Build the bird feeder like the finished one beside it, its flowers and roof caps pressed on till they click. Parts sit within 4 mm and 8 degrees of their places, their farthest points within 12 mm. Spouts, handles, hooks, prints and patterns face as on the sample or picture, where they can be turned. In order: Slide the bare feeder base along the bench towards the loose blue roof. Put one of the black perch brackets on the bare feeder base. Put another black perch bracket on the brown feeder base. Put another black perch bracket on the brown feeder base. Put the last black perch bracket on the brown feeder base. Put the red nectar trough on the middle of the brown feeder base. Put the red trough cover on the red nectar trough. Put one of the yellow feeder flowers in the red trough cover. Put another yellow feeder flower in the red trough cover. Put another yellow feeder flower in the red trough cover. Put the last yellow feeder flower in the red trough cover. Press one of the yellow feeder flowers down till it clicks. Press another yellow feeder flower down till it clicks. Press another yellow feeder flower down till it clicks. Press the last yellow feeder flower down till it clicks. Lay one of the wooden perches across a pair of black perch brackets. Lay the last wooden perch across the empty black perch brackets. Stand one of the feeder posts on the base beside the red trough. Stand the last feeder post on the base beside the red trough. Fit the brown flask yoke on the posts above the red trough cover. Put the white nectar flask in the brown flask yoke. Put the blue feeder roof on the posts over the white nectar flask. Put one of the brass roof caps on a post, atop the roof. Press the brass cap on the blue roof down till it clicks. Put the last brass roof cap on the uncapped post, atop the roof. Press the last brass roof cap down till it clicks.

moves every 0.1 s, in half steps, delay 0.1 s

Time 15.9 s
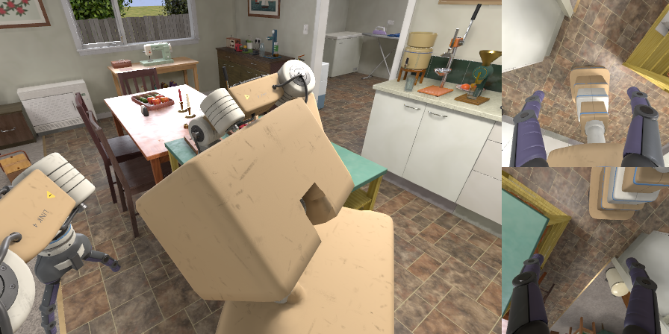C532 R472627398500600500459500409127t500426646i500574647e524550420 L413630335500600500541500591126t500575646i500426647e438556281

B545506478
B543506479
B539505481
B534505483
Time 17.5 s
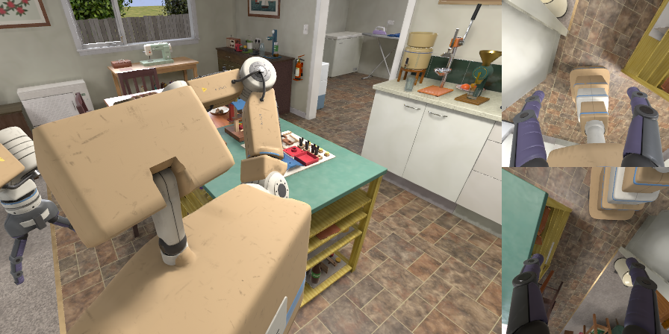C532 R449627416500600500448500415127t500426646i500574647e502550431 L383630361500600500552500585126t500575646i500426647e400556305

B523496492
B526496491
B529496490
B531496489
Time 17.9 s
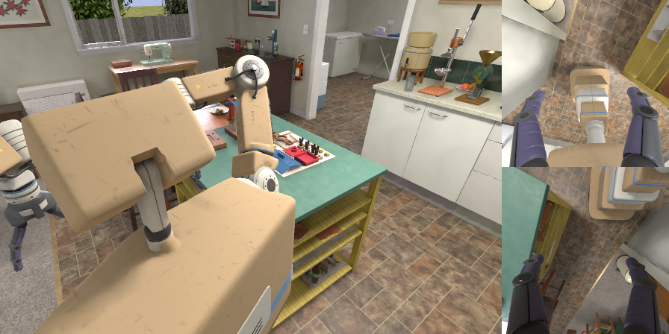C532 R444627423500600500446500416127t500426646i500574647e498550436 L376629369500600500554500584126t500575646i500426647e392556312

B533495488
B536494488
B539494487
B541494486
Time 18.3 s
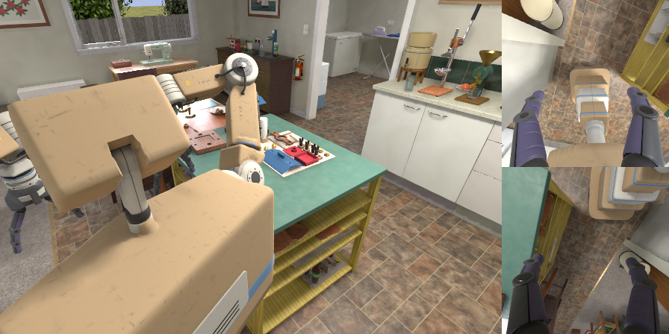C532 R437627433500600500443500418127t500426646i500574647e491550444 L367629382500600500557500582126t500575646i500426647e381556324

B542494485
B544493485
B545493484
B546493484
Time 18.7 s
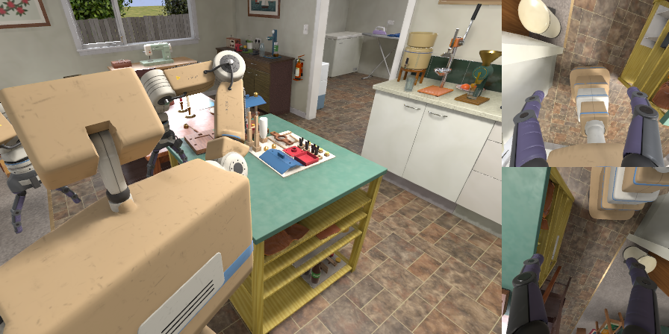C532 R428627446500600500440500420127t500426646i500574647e483550455 L356630398500600500560500580126t500575646i500426647e368556340

B548493483
B549492483
B549492483
B550492483
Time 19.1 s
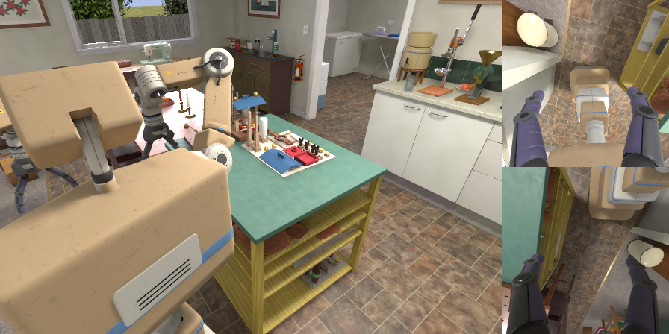C532 R419627462500600500436500423127t500426646i500574647e474550468 L345630417500600500564500577126t500575646i500426647e354556358

B549493483
B550492483
B549492483
B548492483
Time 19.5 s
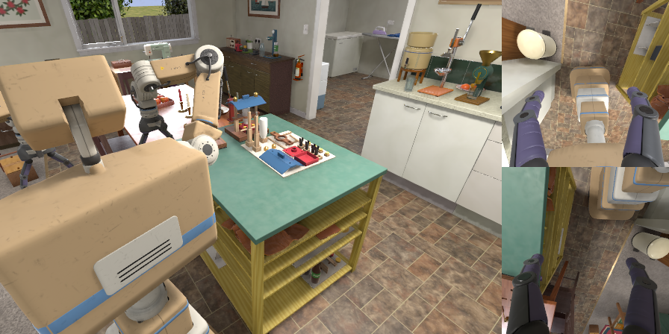C532 R410627479500600500432500427127t500426646i500574647e466550481 L334630438500600500568500573126t500575646i500426647e340556378

B548493483
B548493483
B547493484
B548492484
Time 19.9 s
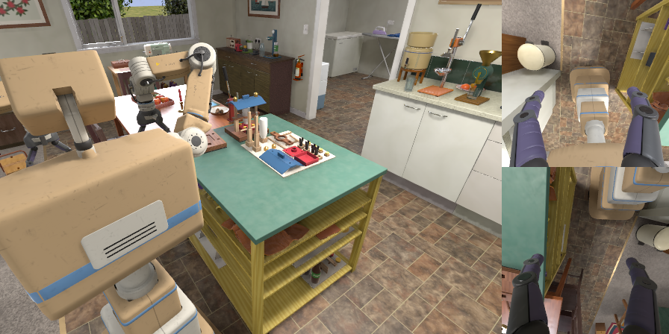C532 R403627495500600500428500430127t500426646i500574647e459550495 L324629458500600500572500570126t500575646i500426647e328556398

B545493484
B544493484
B543494485
B541494486
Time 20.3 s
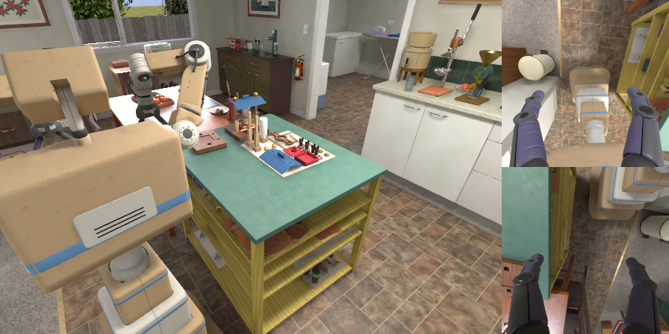C532 R396627511500600500425500434127t500426646i500574647e452550508 L316629478500600500575500566126t500575646i500426647e317556418

B538494487
B537494488
B535495488
B532495488
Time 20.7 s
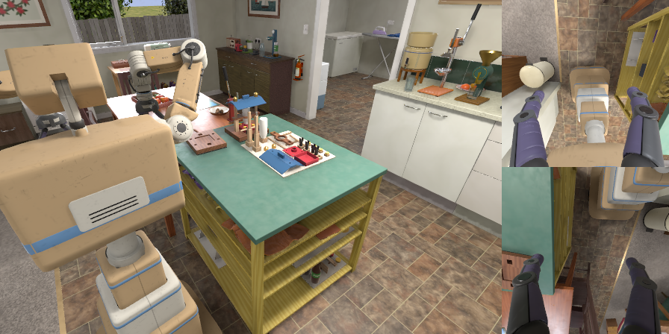C532 R391627524500600500423500437127t500426646i500574647e447550520 L310629494500600500577500563126t500575646i500426647e308556435

B529495490
B527496491
B525497491
B521497492
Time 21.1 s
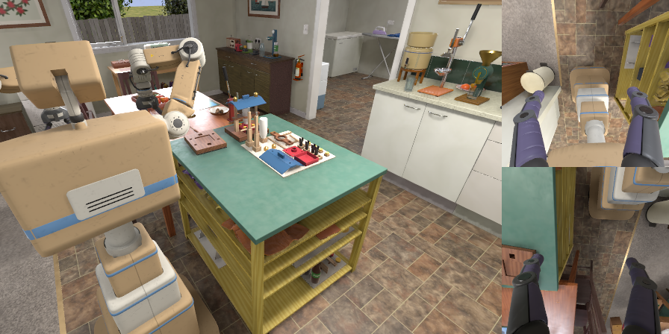C532 R388627535500600500421500439127t500426646i500574647e444550529 L306629507500600500579500561126t500575646i500426647e302556448

B519497494
B516498495
B513498496
B509498496
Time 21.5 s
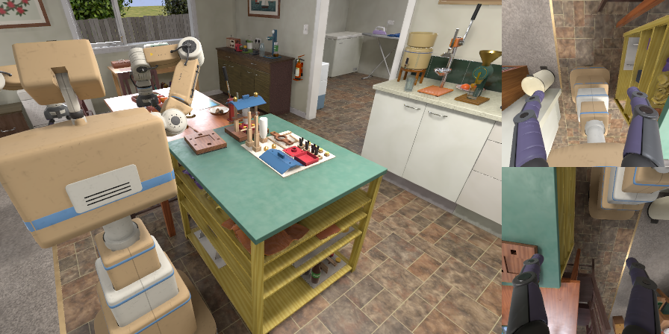C532 R386627541500600500420500440127t500426646i500574647e441550535 L304629515500600500580500560126t500575646i500426647e298556457

B506499498
B504500499
hold
hold
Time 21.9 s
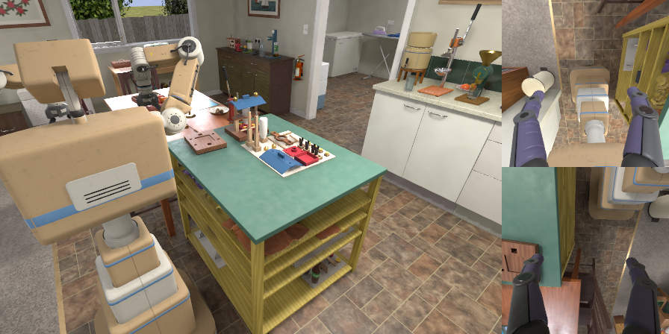C532 R386627543500600500419500441127t500426646i500574647e441550537 L303629517500600500581500559126t500575646i500426647e297556460

hold
R503498499t500501500i500499500
R508506511502500501500t500512500i500488500
R517516528504502502500e513508504
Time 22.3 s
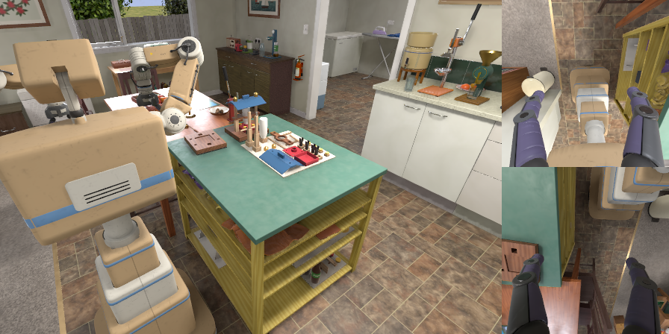C532 R386627543500600500419500441127t500427646i500572647e441550537 L303629517500600500581500559126t500575646i500426647e297556460

R529528545504502502500t500510499i500490499e522512504
R538536559505502503500t500507499i500490499
R543540567507504503500t500506500i500489500e531528513
R546544574507504503500t500505500i500488500e530528512
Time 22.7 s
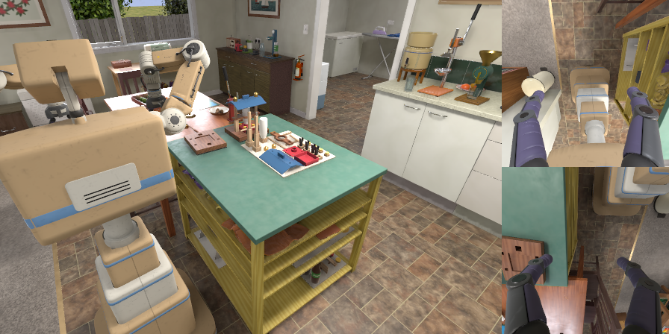C532 R392634554498600502419500442099t500441646i500557646e445553539 L303630517500600500581500559126t500575646i500426647e297556460

R549546577507504503500t500506500i500488500e531532515
R549546577509504504500t500507500i500488500
R549548577509504504500t500508500i500488500
R549548577509504504500t500508500i500495500
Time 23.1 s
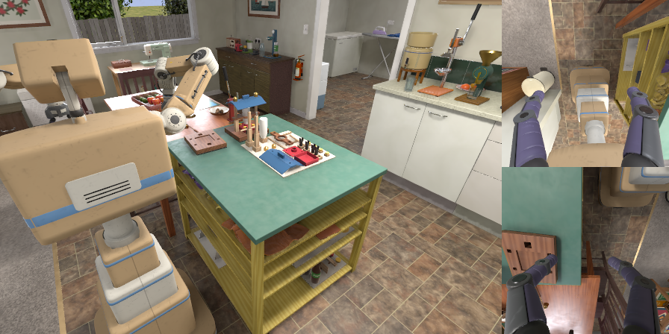C532 R403645571495600506417499444077t500449646i500542647e452560542 L303630517500600500581500559126t500575646i500426647e297556460

R547546576508504502500t500508500i500495500
R547546576508504502500t500508500i500496500
R549550577510504503500t500509500i500496500
R547548576509504504500t500503500i500494499
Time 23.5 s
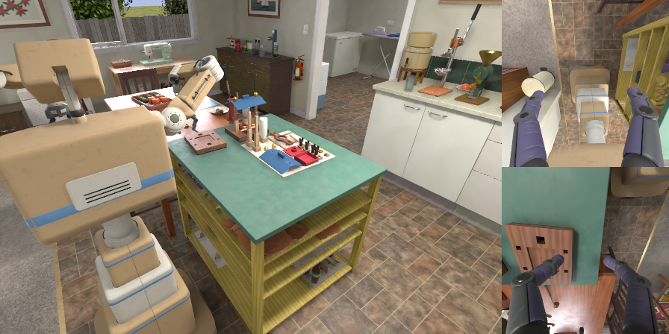C532 R413655588493599511415499447060t500459646i500536647e456569545 L303629517500600500581500559126t500575646i500426647e297556460

R547548576509504504500t500511498i500481496
R547550576509504504500t500504500i500495500
R547550576510504503500t500501500i500505501
R545548573510504503500
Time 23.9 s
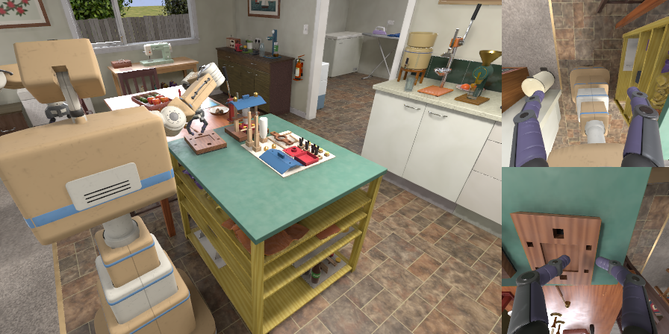C532 R423667605490598515414499449042t500468645i500525645e456576549 L303629517500600500581500559126t500575646i500426647e297556460

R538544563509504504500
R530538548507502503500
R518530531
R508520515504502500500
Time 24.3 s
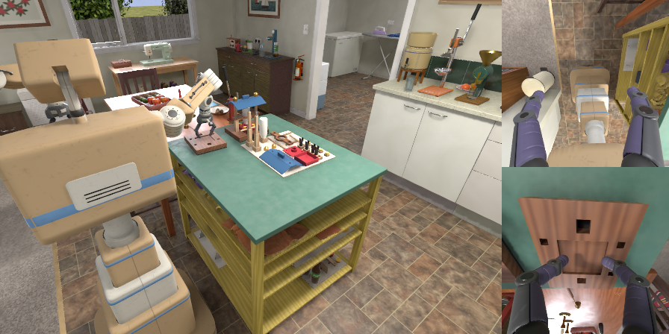C532 R431677617488597519413500450052t500465646i500533646e453583553 L303629517500600500581500559126t500575646i500426647e296556460

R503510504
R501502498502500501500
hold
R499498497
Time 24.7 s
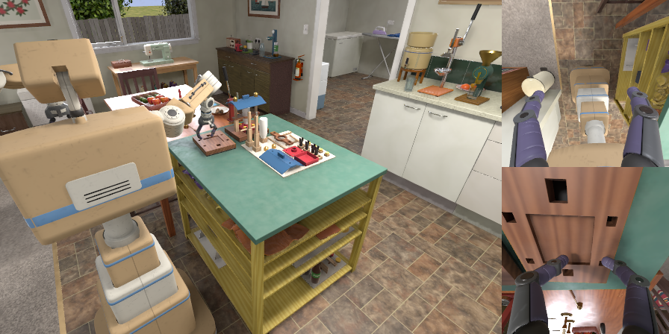C532 R432679619488597521413500451052t500465646i500534646e452586554 L303629517500600500581500559126t500575646i500426647e296556460

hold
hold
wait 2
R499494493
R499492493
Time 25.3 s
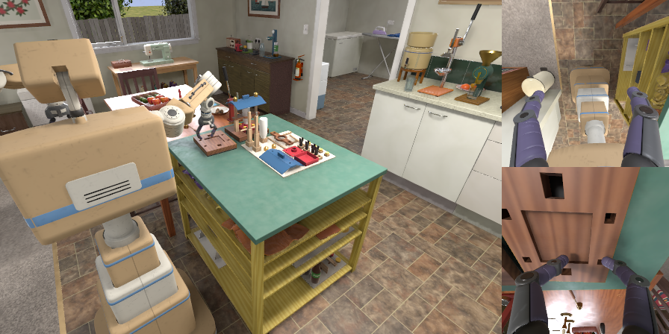C532 R431680619488597521413500451052t500465646i500534646e452586554 L303629517500600500581500559126t500575646i500426647e296556460

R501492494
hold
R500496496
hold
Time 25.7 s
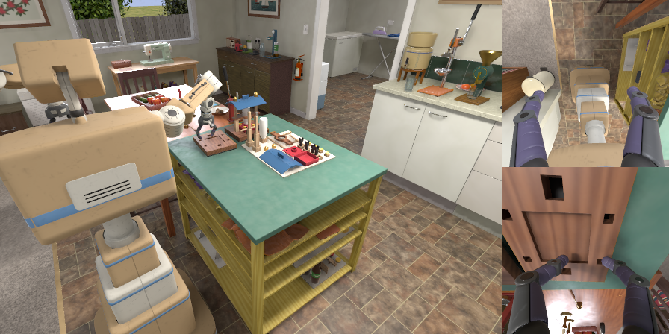C532 R431679619488597521413500451052t500465646i500534646e452585554 L303629517500600500581500559126t500575646i500426647e296556460

R503496495
R516496490
R532498484498500499500
R549502482
R559510480496500498500
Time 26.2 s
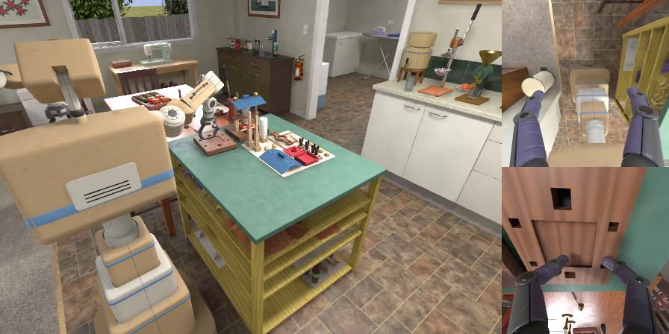C532 R436679617488597520413500451052t500465646i500534646e454586553 L303629517500600500581500559126t500575646i500426647e296556460

R550516480
R538522481499500497500
R523518485499500497500
R511512487
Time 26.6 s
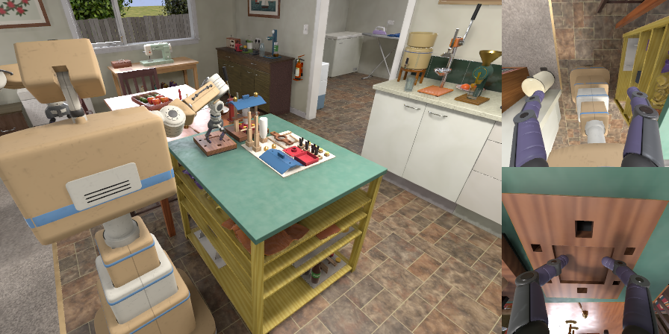C532 R446684614490598519413500451052t500465646i500534646e460588550 L303629517500600500581500559126t500575646i500426647e296556460

R503504490
hold
hold
hold
R503498490i500501501
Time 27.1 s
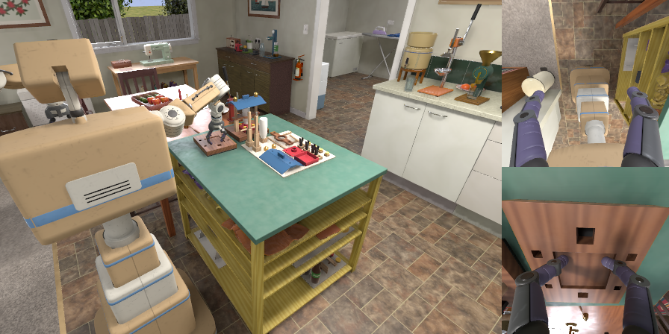C532 R446685613490598518413500451052t500465646i500533646e461589550 L303630517500600500581500559126t500575646i500426647e296556460

R505498485
R510498478i500502501
R512498475499500497500
R516500468495500497500
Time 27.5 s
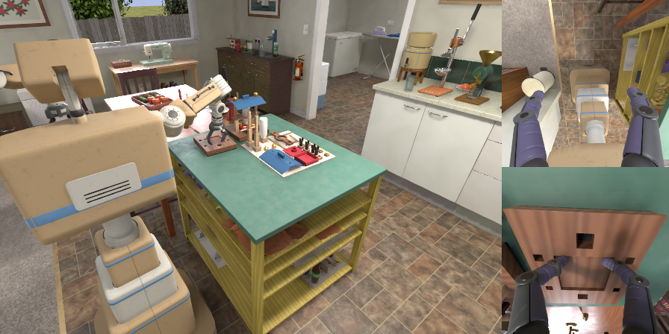C532 R447685611489598519413500451052t500465646i500534647e463589549 L303630517500600500581500559126t500575646i500426647e297556460

R524500456493500497500t500500501
R530500448493500496500e529510481
R531500446494500495500e529516481
R529500445492500494500
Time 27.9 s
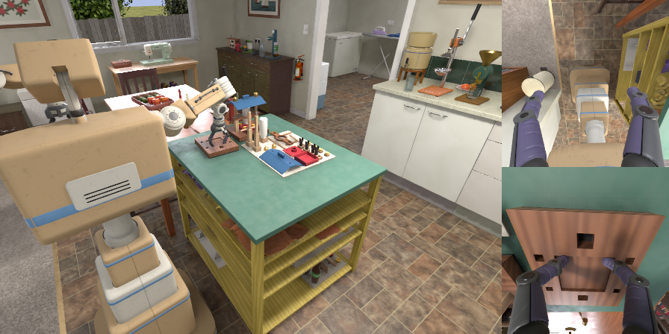C532 R451685604491598515413500450052t500466646i500534647e468589545 L303629517500600500581500559126t500575646i500426647e296556460

R529500445491500496500
R531500446491502496500
R530500443491502496500t500499500e527520476
R530500443491500496500e525512476
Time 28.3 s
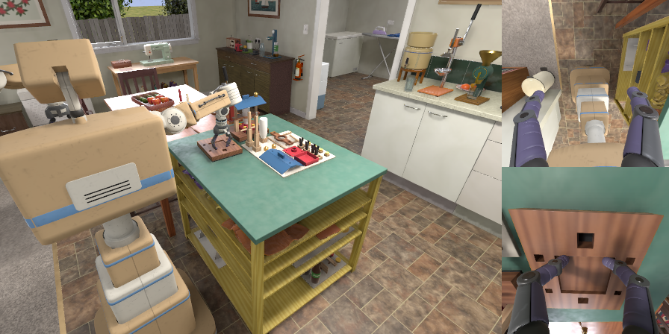C532 R457685595494599511413500450052t500466646i500535647e475593540 L303630517500600500581500559126t500575646i500426647e297556460

R527500444491498496500
R528500442491500496500
R529500441492500494500t500499500
R531500442492500494500
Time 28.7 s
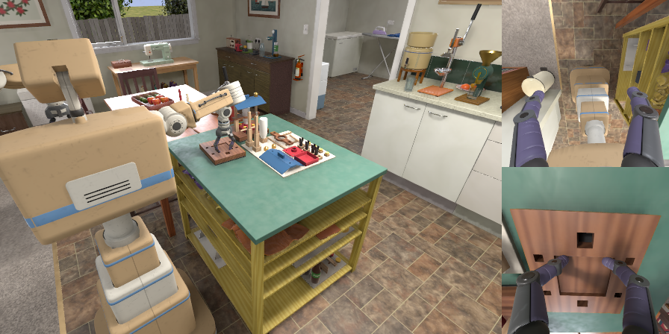C532 R461685586496600506413500450052t500466646i500534647e479591535 L303630517500600500581500559126t500575646i500426647e296556460

R530500443491500496500t500499500
R532500444493500497500
R532500444493500497500
R529500445
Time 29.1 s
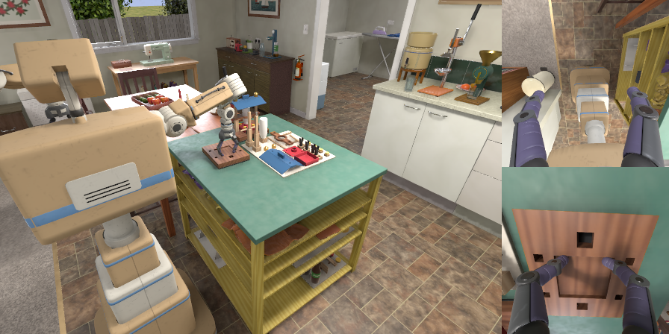C532 R467685576499600502414500449052t500465646i500534647e480583532 L303630517500600500581500559126t500575646i500426647e296556460

R528500447i500501500
R529500445
R530498443
R529498445
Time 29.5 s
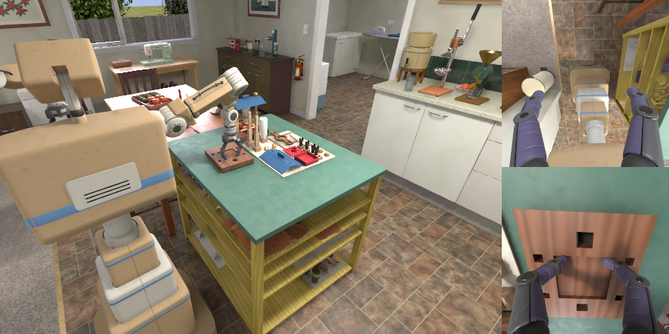C532 R472685567499600501414500449052t500465646i500534647e481577527 L303630517500600500581500559126t500575646i500426647e296556460

R530500448i500501500
R528500447
R529498445
R529498445
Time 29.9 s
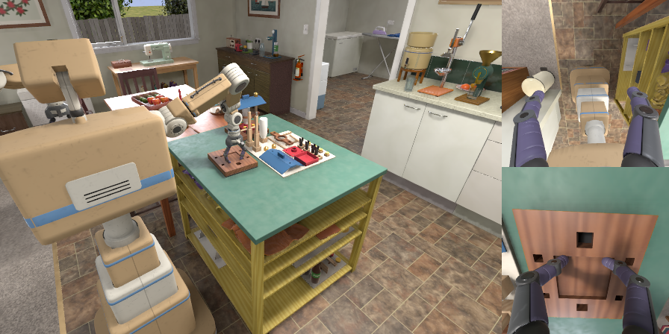C532 R477685558499600501414500449052t500465646i500534646e482572521 L303630517500600500581500559126t500575646i500426647e296556460

R530498448498500499500
R530500448
R528498447
R529498445
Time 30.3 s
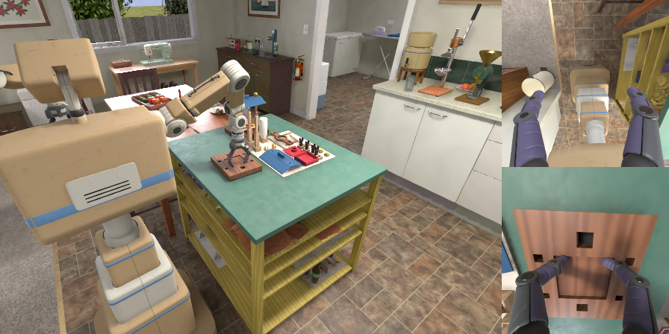C532 R483685549500600501414500449053t500465646i500534646e483568516 L303630517500600500581500559126t500575646i500426647e296556460

R529500445498500499500
R528498447
R528498447
R526498451498500499500
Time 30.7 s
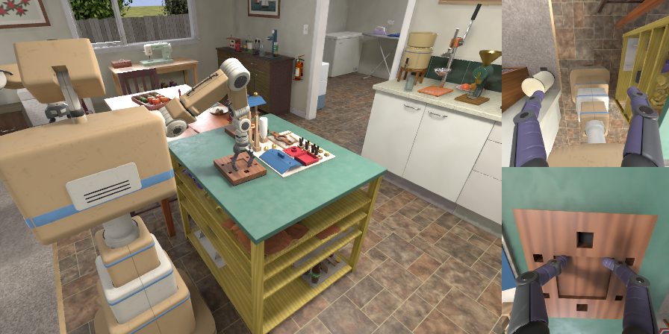C532 R488685539500600501414500449053t500465646i500534646e484565511 L303630517500600500581500559126t500575646i500426647e297556460

R523498458
R519500465
R516498472t500500501
R510498478
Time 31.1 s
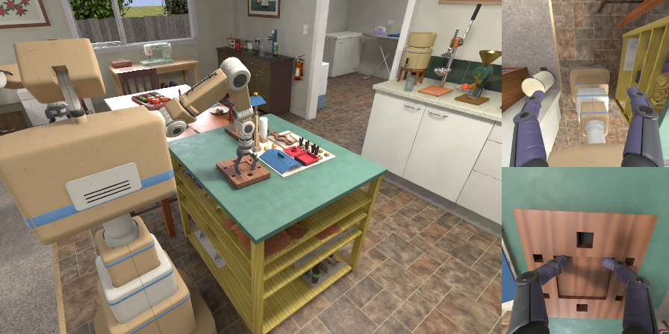C532 R492685532500600501414500449053t500465646i500534646e484564507 L303630517500600500581500559126t500575646i500426647e297556460

R508500484i500501501
hold
hold
Rt500500499
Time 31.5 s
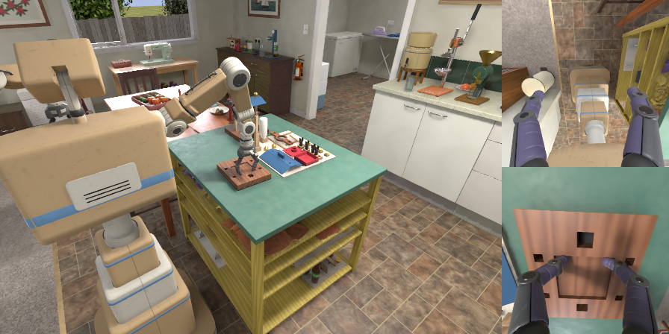C532 R492685531500600501414500449052t500465647i500534647e484563507 L303630517500600500581500559126t500575646i500426647e297556460

hold
hold
Ri500501500
hold
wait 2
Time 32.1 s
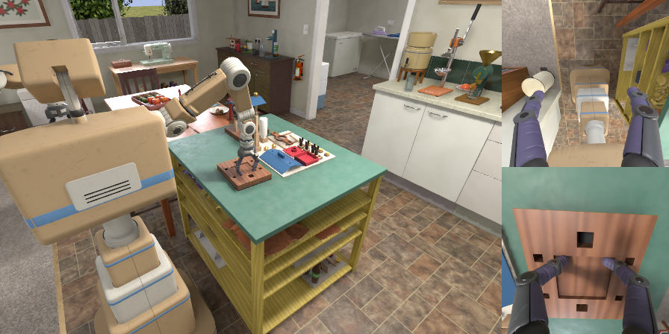C532 R493685531500600500414500449052t500465646i500534647e484564507 L303630517500600500581500559126t500575646i500426647e297556460

R497482501t500504500i500496500
R496466509498496499500i500495500
R508460506498484499500t500504500
R526464497497472496500t500505499i500492498
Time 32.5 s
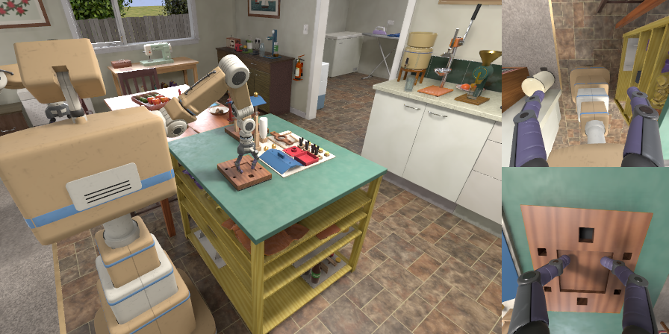C532 R493681532500600499416500446046t500469646i500531647e483561506 L303629517500600500581500559126t500575646i500426647e297556460

R539468492497466496500t500515496i500477493
R545470489495462496500t500505500i500493499
R547472485495462496500t500496501i500506502
R547474485495462496500
